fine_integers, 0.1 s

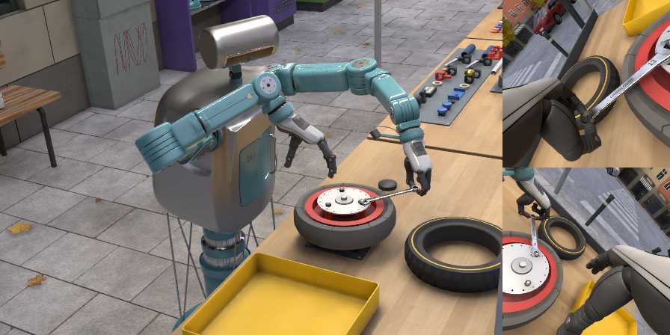R 447 -262 265, 0 0 -100, 100 0 0, 96, tips 15 -12 123, 21 106 124, 4 106 125. L 648 -28 112, 1 0 -100, -72 69 -1, 6, tips 19 -32 107, 18 -60 108, 6 -45 63. Base. Camera 1094 -1644 1020, -45 78 -44, 88 47 -8
44734,-26166,26508,-22236,-22138,-10,9600,1512,-1206,12307,2121,10566,12424,406,10635,12531,64767,-2843,11186,-12307,28854,-74,604,1856,-3166,10657,1804,-6009,10797,627,-4530,6303,0,0,0

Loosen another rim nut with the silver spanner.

44731,-26190,26549,-22260,-22122,-34,9600,1500,-1198,12309,2123,10560,12426,403,10630,12534,63181,-1584,11186,-14189,28028,45,0,1854,-3625,10394,1894,-5313,10478,629,-4490,6301,-1,-7,1
